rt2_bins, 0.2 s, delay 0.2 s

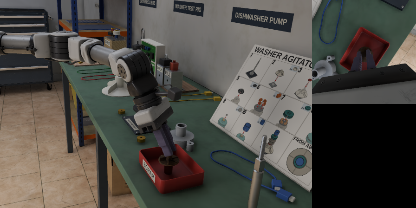R 875 -415 74, 39 -24 -89, -54 -84 -1, 14. Camera 719 -1073 448, 16 92 -35, 99 -16 4

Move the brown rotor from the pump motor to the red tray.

0 128 128 128 128 128 127 174
